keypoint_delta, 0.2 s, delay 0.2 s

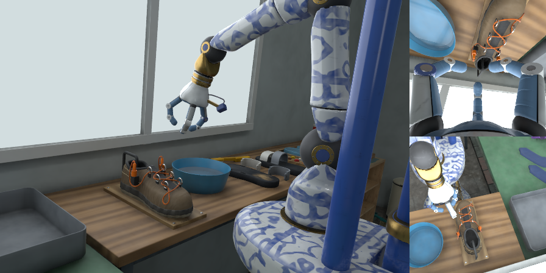R -51 197 1023, -29 95 13, -79 -16 -59, 44, tips 0 -30 133, 26 15 133, -26 15 132. Base. Camera 431, 2 20 98, 100 -9 0

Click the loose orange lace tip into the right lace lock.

R542477470506500502499499497t500500500i500501500m500500500 B500500500
